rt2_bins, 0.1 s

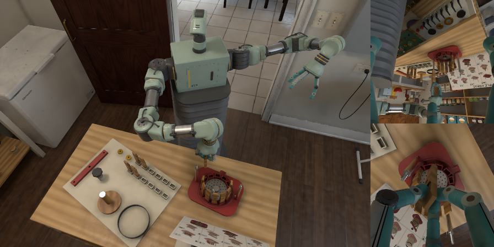R 493 -62 263, -3 -3 -100, 12 99 -3, 5, tips 0 -15 146, 6 6 143, -6 6 143. L 257 468 362, 22 -54 -82, 65 71 -29, 142, tips 0 82 147, 71 -41 147, -71 -41 147. Base. Camera 1009 -220 1279, -58 7 -81, 18 98 -4

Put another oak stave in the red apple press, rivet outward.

0 133 127 112 127 127 96 255 128 128 128 128 128 128 128 128 128 128 128 128 128 128 128 0 128 128 128 128 128 128 128 128 128 128 128 128
